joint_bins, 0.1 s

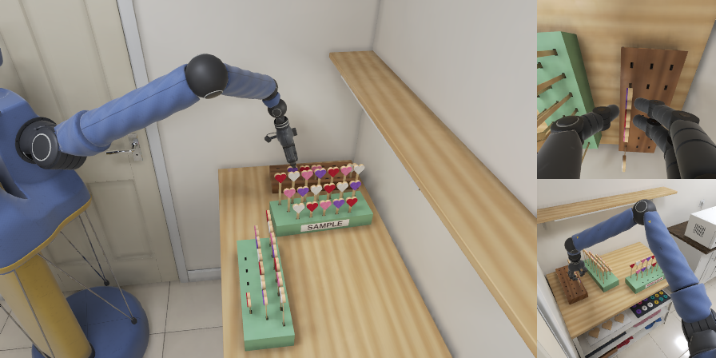R joints -34 126 7 93 -55 12 83, 728 -778 165, 13 -23 -96, 85 53 -1, 22, tips 0 -23 177, 15 22 178, -15 22 179. Torso joints 697. Base. Camera -530 -1324 1119, 70 37 -61, 47 -88 0

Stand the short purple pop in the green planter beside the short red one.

127 128 129 127 129 128 128 37 128 128 128 128 128 128 128 128 128 128 128 128 128
